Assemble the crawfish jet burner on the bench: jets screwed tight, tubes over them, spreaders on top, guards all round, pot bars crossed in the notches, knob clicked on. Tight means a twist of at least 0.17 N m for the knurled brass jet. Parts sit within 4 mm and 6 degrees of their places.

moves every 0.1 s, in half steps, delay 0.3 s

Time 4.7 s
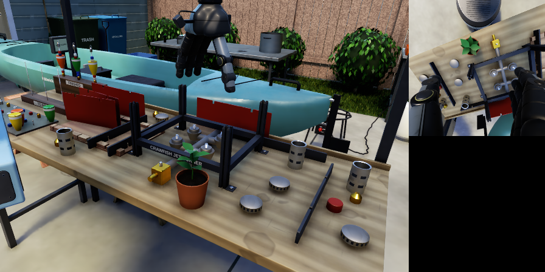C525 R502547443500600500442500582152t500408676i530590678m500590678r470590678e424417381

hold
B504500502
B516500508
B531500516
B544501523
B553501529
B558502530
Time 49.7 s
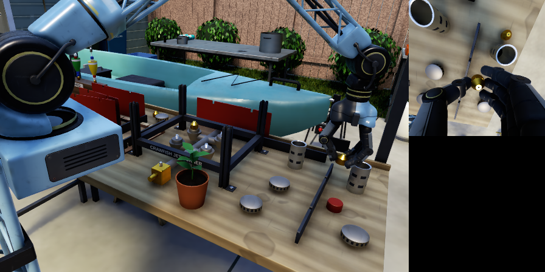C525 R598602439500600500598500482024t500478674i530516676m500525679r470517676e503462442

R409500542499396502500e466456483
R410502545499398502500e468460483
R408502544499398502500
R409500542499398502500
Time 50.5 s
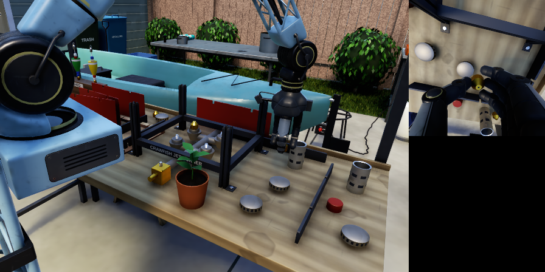C525 R559603458500600499520500598024t500478674i530516676m500525679r470517676e489442433

R412502541499398502500
R411502543500400500500
R408502544499400502500e484488498
R409500542499398502500m500486495r500499500e487490501
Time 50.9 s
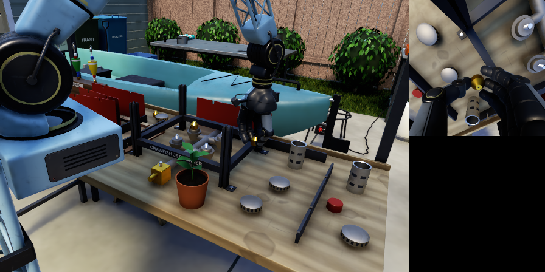C525 R540603468500600500446500584024t500478674i530516676m500525679r470517676e485438429

R411502543499398502500e489492500
R411502543502398501500e493496502
R409502542502398501500
R409502542500398500500
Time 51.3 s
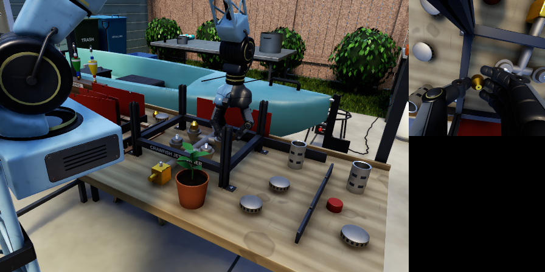C525 R518604479500600499401500514024t500478674i530516676m500525678r470516676e482435429

R411502543499398502500
R411502543499400502500
R417504539500402500500
R422508537502406501500
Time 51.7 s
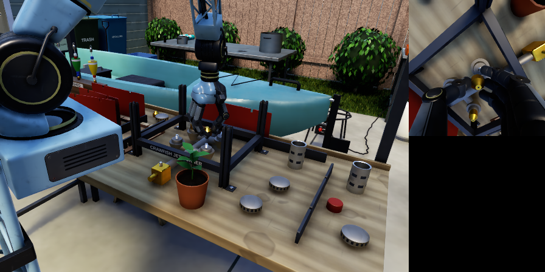C525 R500604487501600500414501449024t500478674i530516676m500524678r470516676e481435431

R435510531501420503500
R453512523499436502500e533526504
R471510515499456502500e540528496
R485508507502472501500e538524491
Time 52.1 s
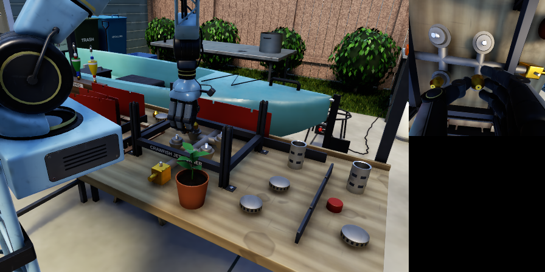C525 R483606496500600500470500405024t500478674i530516676m500524678r470516676e482438435

R495504502502488501500e524514492
hold
hold
R500504500t500506499m500486495
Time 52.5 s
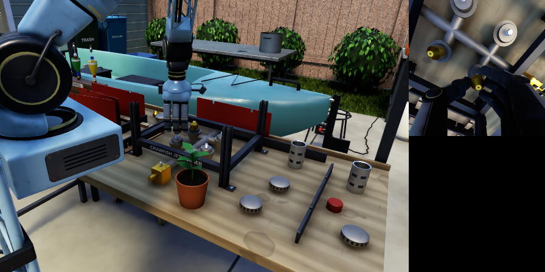C525 R477608499500600500500500400024t500478674i530516676m500524678r470516676e489443434

R500510500500500500500
R500516500
R501518498
R501516498t500508498
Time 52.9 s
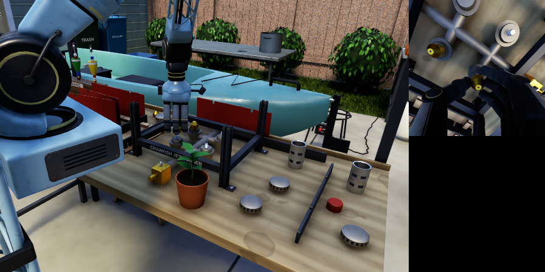C525 R477609499500600500499500400024t500477675i530516676m500524678r470516676e490443435

R500514500
R500510500
R500506500
R500502500
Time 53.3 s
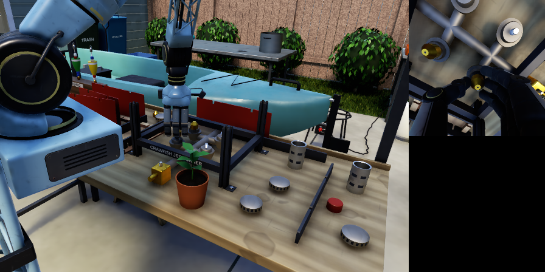C525 R477613499500600500499500400024t500477675i530516676m500524678r470516676e490446437

R500502500
hold
hold
R500502500500524500500t500510497i500498500m500485496r500498500
